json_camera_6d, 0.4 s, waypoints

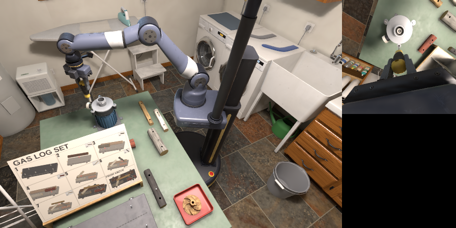R -436 -138 913, -5 68 73, 96 22 -14, 31. Base. Camera 1724, 5 -68 -74
{"arm": {"position": [-0.436, -0.138, 0.913], "rotation": [0.258, -0.700, 0.666, 0.965, 0.221, -0.142], "gripper": 0.031}, "base": [0.000, 0.000, 0.000]}

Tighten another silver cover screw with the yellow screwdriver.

{"arm": {"position": [-0.434, -0.134, 0.912], "rotation": [0.940, -0.218, 0.262, 0.338, 0.702, -0.627], "gripper": 0.022}, "base": [0.000, 0.000, 0.000]}
